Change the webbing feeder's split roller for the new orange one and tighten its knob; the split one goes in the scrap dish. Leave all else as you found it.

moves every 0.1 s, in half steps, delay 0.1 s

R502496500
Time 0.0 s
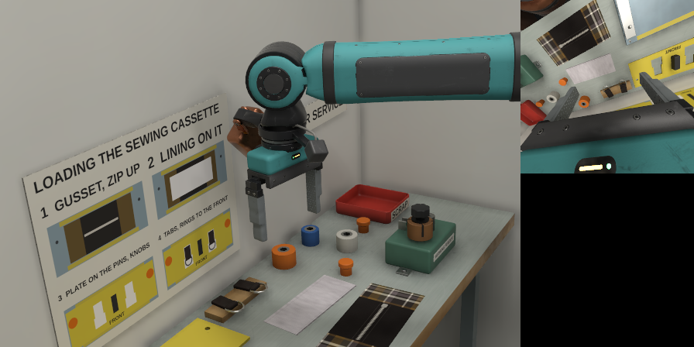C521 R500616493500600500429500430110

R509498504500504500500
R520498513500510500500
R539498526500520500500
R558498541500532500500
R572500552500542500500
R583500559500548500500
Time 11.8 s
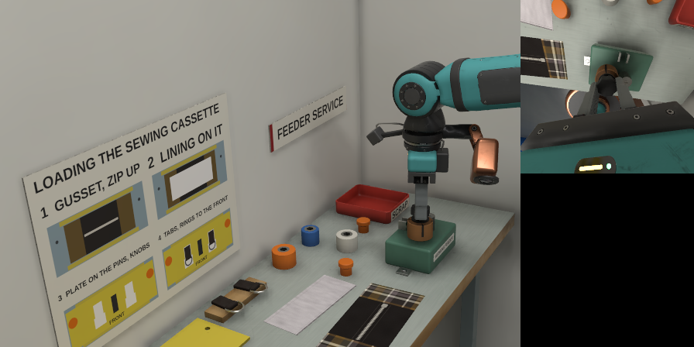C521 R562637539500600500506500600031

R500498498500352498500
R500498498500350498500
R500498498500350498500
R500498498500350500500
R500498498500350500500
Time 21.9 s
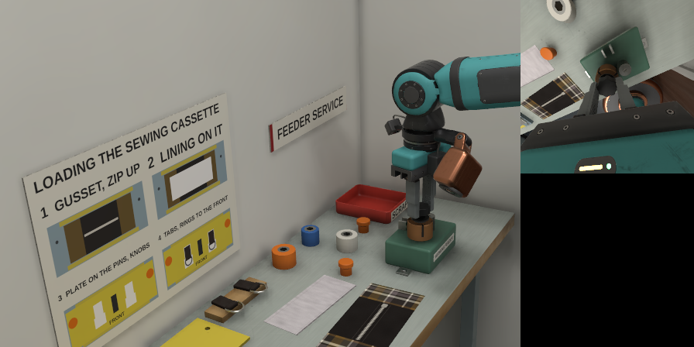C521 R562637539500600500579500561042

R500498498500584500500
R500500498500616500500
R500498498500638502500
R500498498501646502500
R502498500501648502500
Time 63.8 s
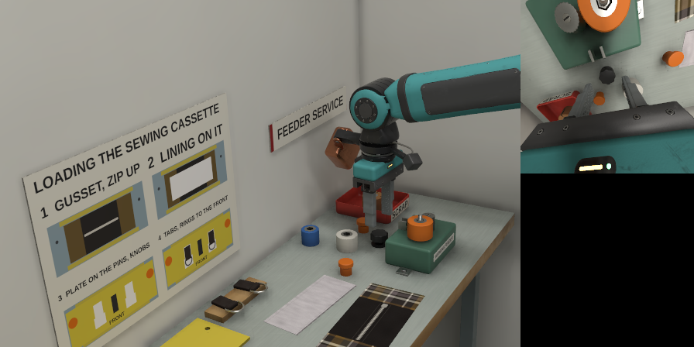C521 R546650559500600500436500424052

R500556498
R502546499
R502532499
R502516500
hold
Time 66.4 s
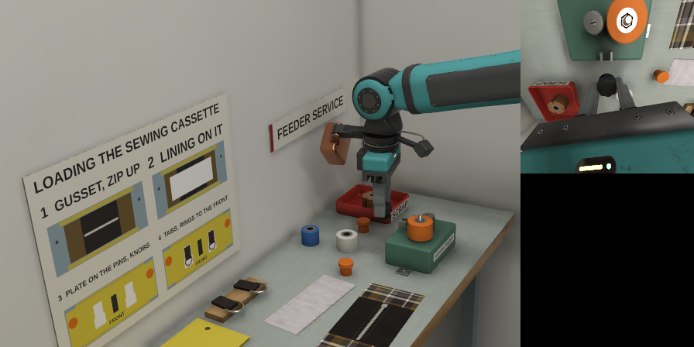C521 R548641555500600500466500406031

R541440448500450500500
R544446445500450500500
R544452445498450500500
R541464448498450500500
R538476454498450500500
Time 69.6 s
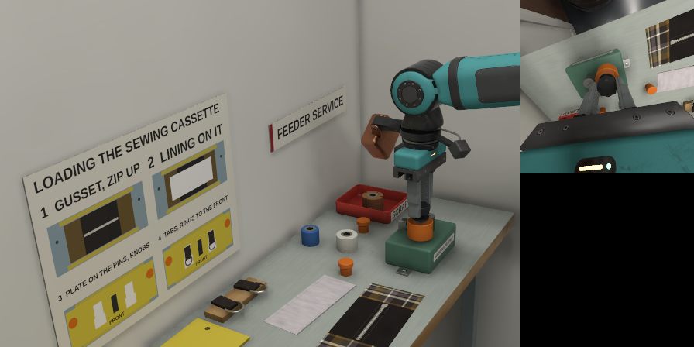C521 R561637540500600500422500438031

R504500499500638500500
R504500499500640500500
R504500499500640500500
R504500499500640500500
R502500499500638500500
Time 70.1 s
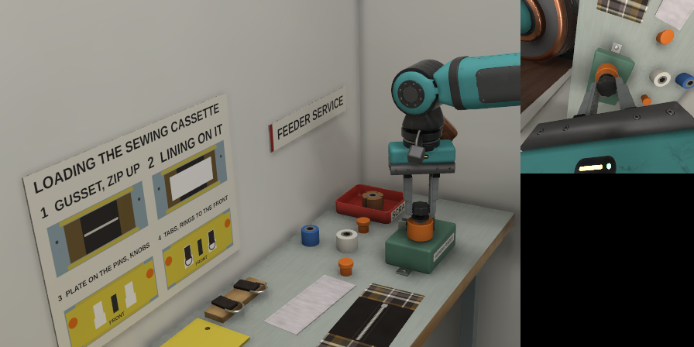C521 R562637540500600500404500529031

R503500497500638500500
R503500497500638500500
R503500497500638500500
R503500497500638500500
R503500497500634500500
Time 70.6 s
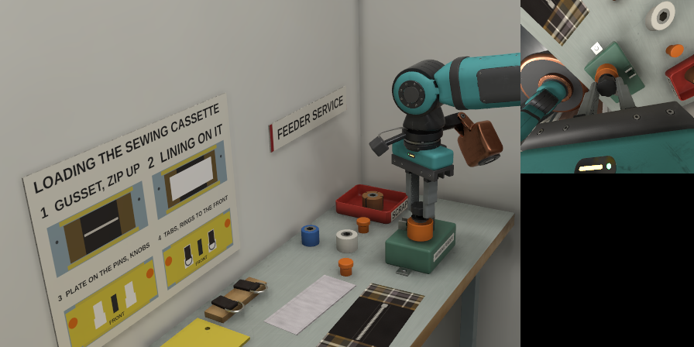C521 R562637539500600500469500595031

R503498497500618500500
R503498497500596500500
R502498499500562500500
hold
R502498499
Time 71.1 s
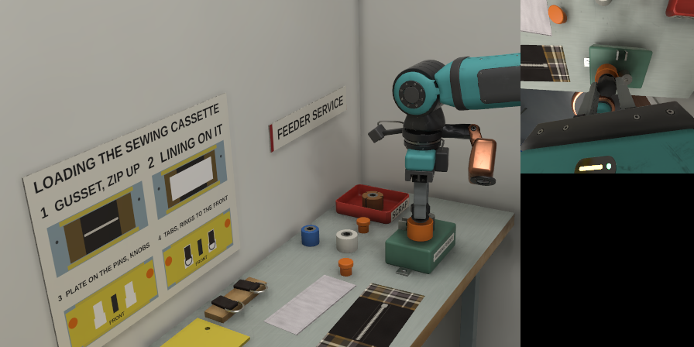C521 R562637539500600500538500593031

hold
hold
hold
R502498499500480500511
R502498499500456500500
R502498500500416500500
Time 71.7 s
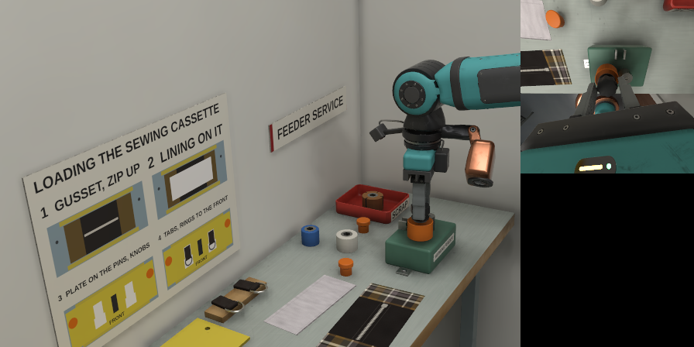C521 R562637539500600500532500595042

R502498500500386500500
R502498500502364500500
R502498500502354500500
R500498500502352500500
R500498500500350500500
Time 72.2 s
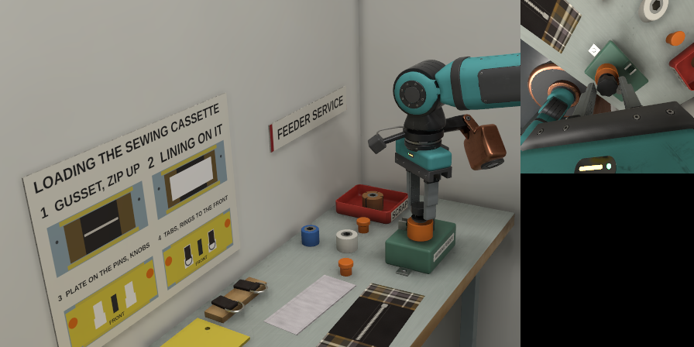C521 R562637539500600500447500585042

R500498502500352500500
R500496500502350500500
R500496500502352500500
R500496498502350500500
R500498498500352500500
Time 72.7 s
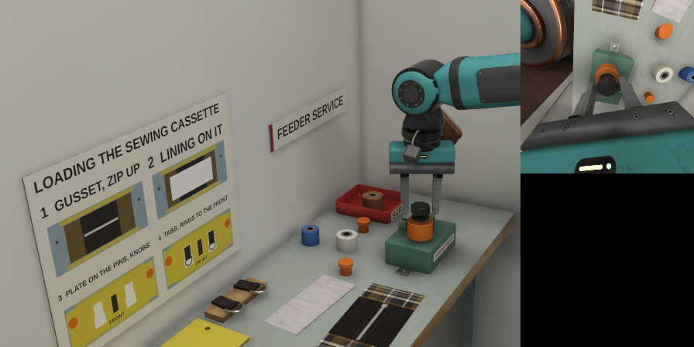C521 R562637540500600500400500497042

R500498500500352500500
R500498498500352500500
R500498498500350502500
R500498498500350502500
R500498498500352502500
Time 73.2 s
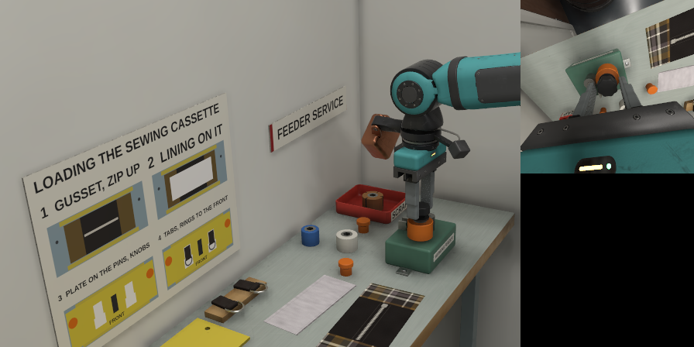C521 R561637540500600500452500412042

R500498498502352500500
R501498496502352500500
R501498496500350500500
R501498496500352500500
R502498499500352500500
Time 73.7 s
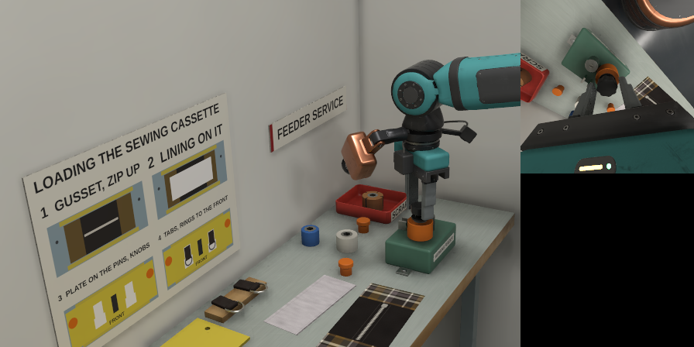C521 R561637539500600500551500414042

R503498497500352500500
R505498497500350500500
R502498499500350500500
R502498499500352498500
R502498499500356498500
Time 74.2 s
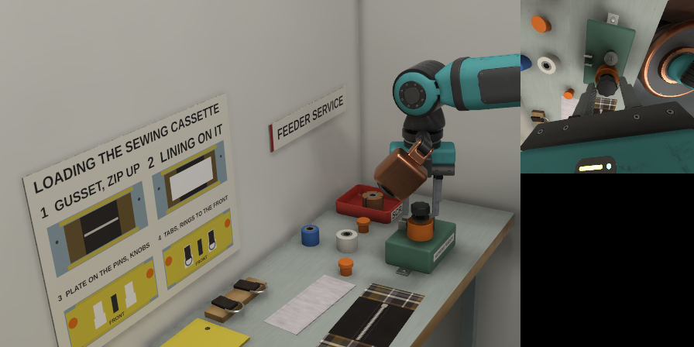C521 R562637539499600500600501500042

R504498499500374498500
R504498499500400500500
R502498500500438500500
R502498500500472500460
R500498500500510500460
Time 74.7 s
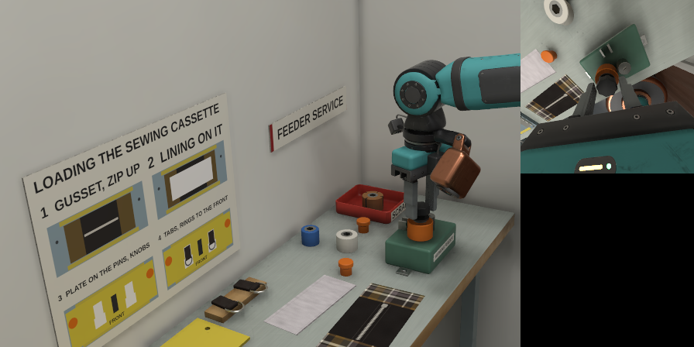C521 R562637539499600500580500561042

R500498498500542500460
R500498498500582500490
R500498498500616500490
R500498498498638500490
R500498498498646500500
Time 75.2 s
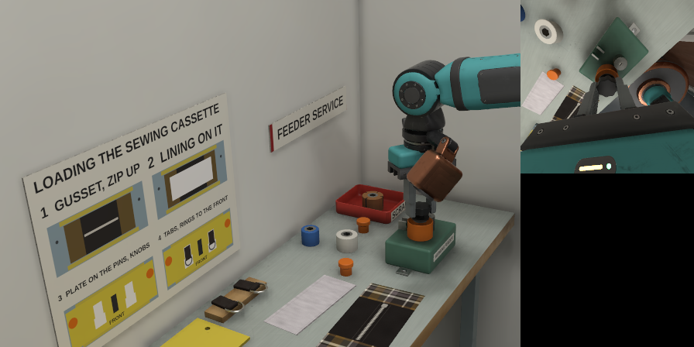C521 R562637539500600500600500510031

R500498500500648500500
R500498500500648500500
R500498500500648500500
R500498500500648500500
R500498500500648500500
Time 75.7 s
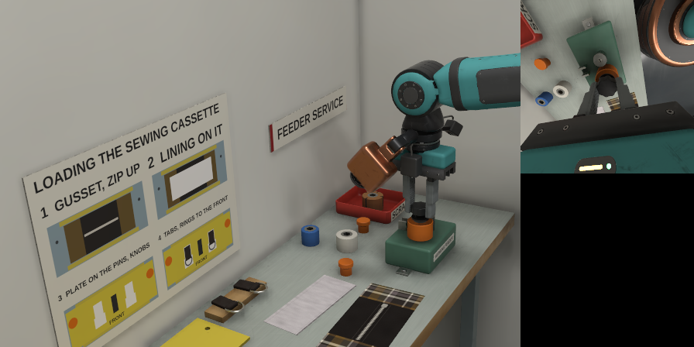C521 R561637539500600500560500420031

R500498500500648500500
R500498500500648502500
R502498500500650502500
R502498500500650502500
R502498500500650500500
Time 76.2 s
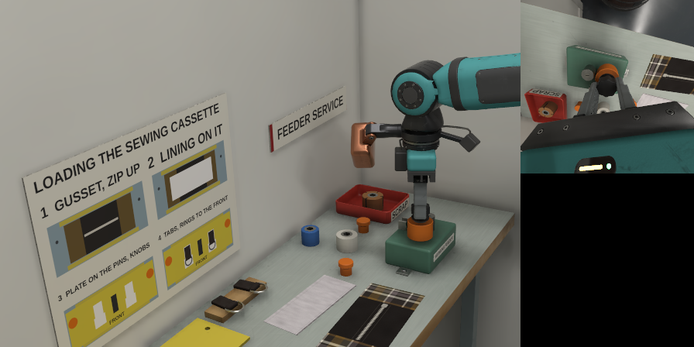C521 R561637539500600500461500408031

R502498500500648500500
R502498500500648500500
R502498500500648502500
R504498499500648502500
R504498499500648502500
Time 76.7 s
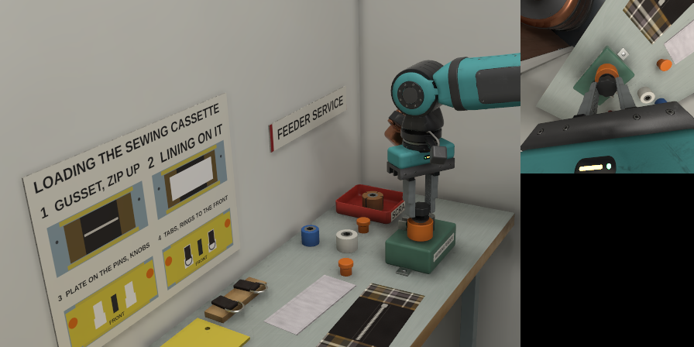C521 R562637540500600500401500486031

R502498499500648502500
R502498499500650502500
R502498499500650502500
R503498497500650502500
R503498497500648502500
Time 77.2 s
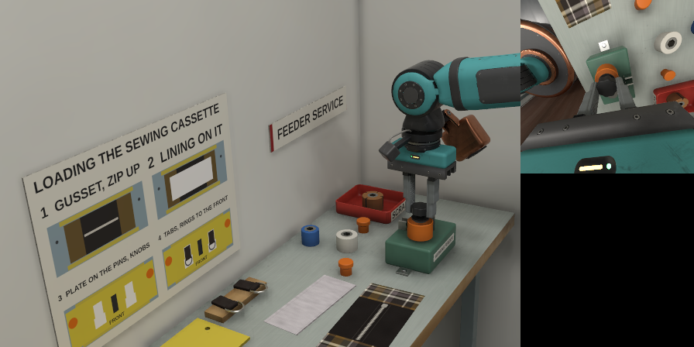C521 R562637539500600500438500578031

R503498497500648500500
R503498497500644500500
R501498496500628500500
R500498498500604500500
R500498498500566500500
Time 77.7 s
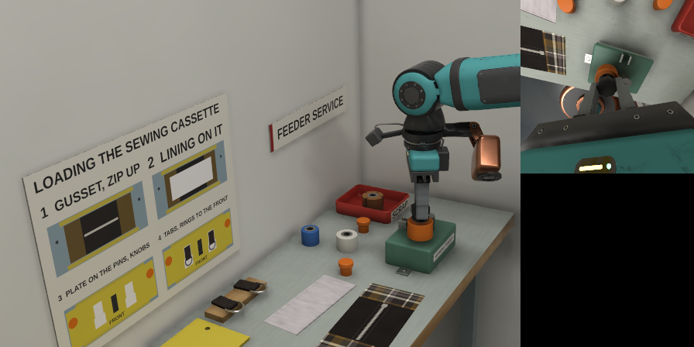C521 R562637539500600500521500598031

R502498499500534500500
hold
hold
hold
hold
R502498499500480500511
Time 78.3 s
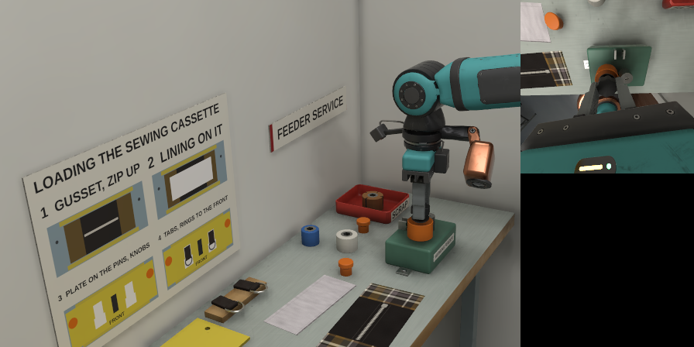C521 R562637539500600500541500591031

R502498499500454500500
R502498500502416500500
R502498500502384500500
R502498500502364500500
R500498500500354500500
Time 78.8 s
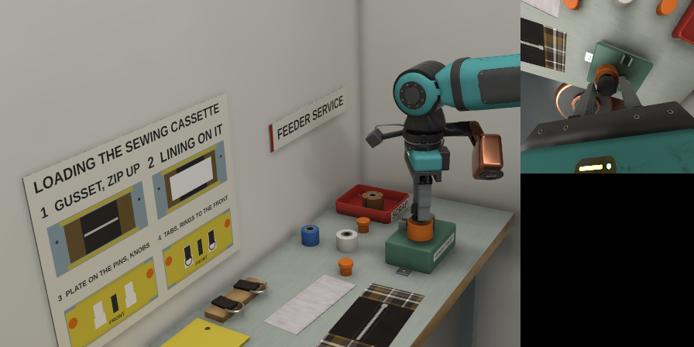C521 R562637539499600500486500599042

R500498500500352500500
R500498502500350500500
R500496500502350500500
R500496500502350500500
R500498500502352500500
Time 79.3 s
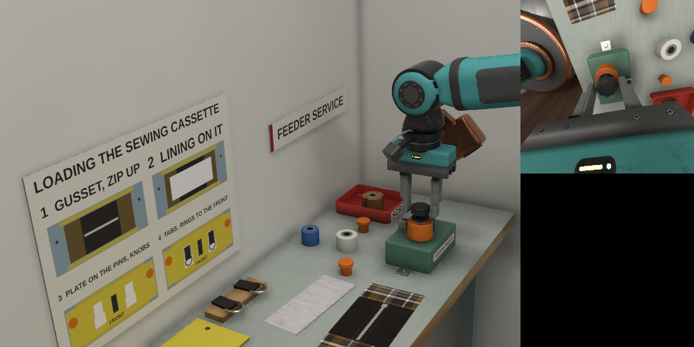C521 R562637540500600499408500538042

R500498500502352500500
R500498498502352500500
R500498498502350500500
R500498498500350500500
R500498498500350500500
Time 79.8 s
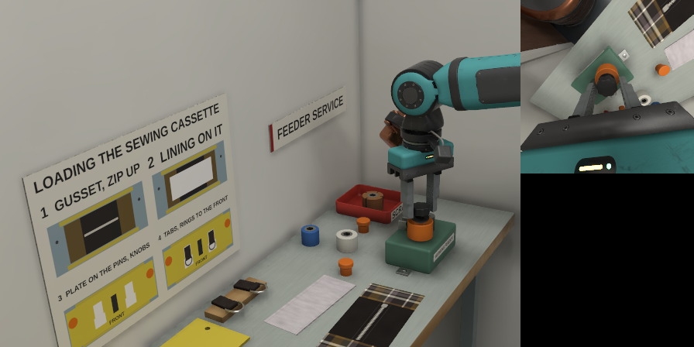C521 R561637540500600500420500440042

R500498498500352500500
R500498498500352500500
R501498496500352500500
R500498498500352500500
R503498497500350500500
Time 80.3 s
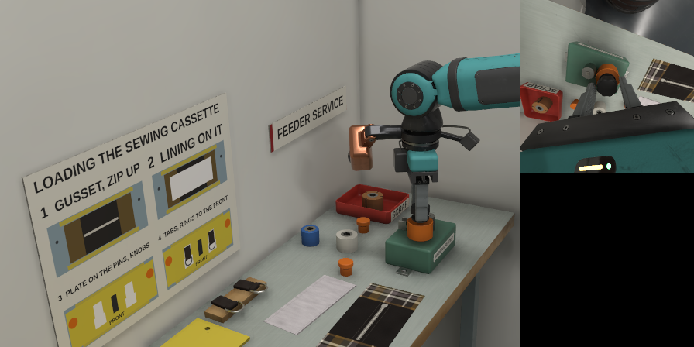C521 R561637539500600500511500401042

R502496499500350500500
R503498497500350500500
R502498499498352500500
R502498499498352500500
R502498499500352500500
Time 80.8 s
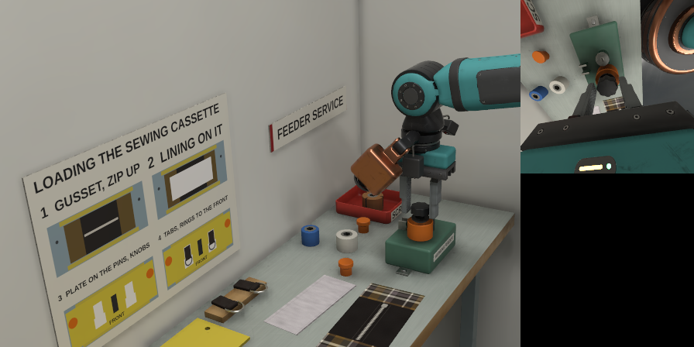C521 R561637539500600500591500459042

R502498499500350500500
R504498499500354500500
R504498499500374500500
R502498499500400500500
R502498499500438500500
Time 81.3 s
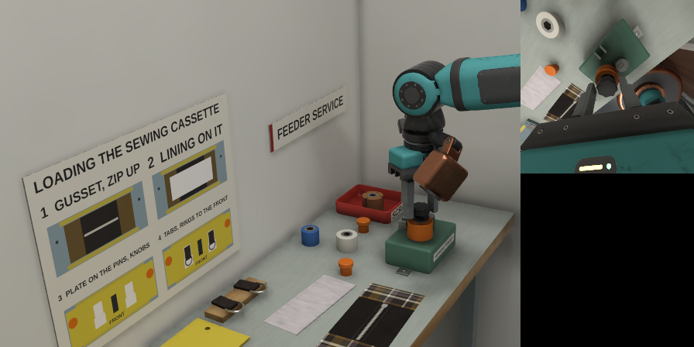C521 R562637539499600500586501550042

R502498499500472498460
R502498500500510498460
R500498498500542500468
R500498498500582500500
R500498500500616500500
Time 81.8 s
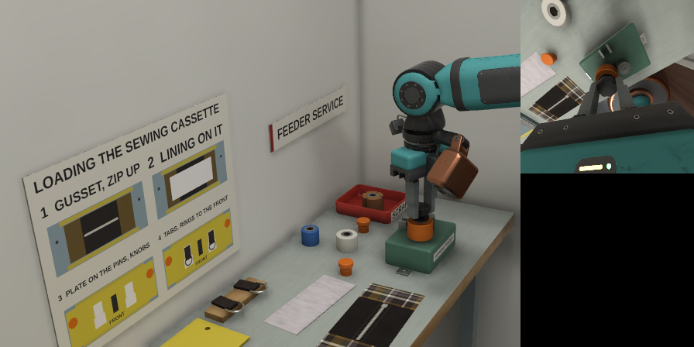C521 R562637539499600500589501545031

R498498500500638500500
R498498500500646500500
R498498500500648500500
R500498500500648500500
R500498500500648500500
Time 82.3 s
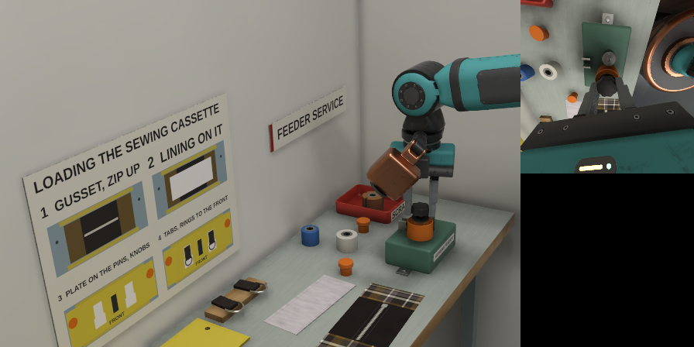C521 R561637539500600500587500450031

R500498502500648500500
R500498502500648500500
R500498502500648500500
R501498502500648502500
R501498502500650502500
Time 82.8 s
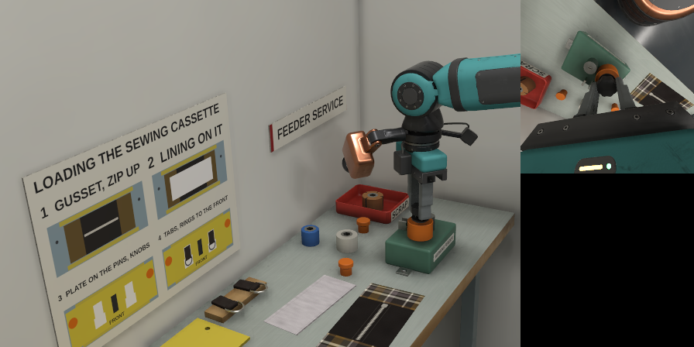C521 R561637539500600500502500400031

R502498500500650502500
R502498500500650502500
R502498500500648502500
R502498500500648502500
R502498500500648502500
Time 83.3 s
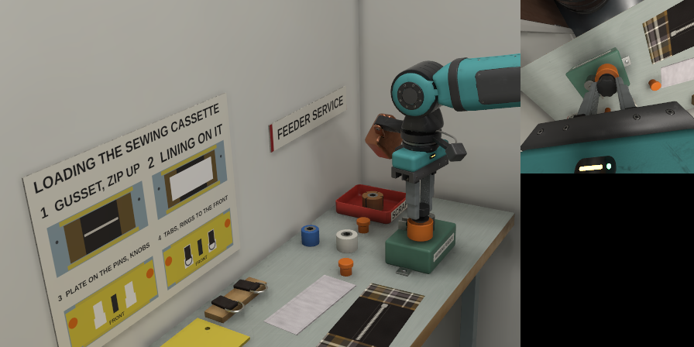C521 R561637540500600500415500447031

R502498500500648502500
R502498500500648502500
R502498499500650502500
R502498499500650502500
R502498499500650502500
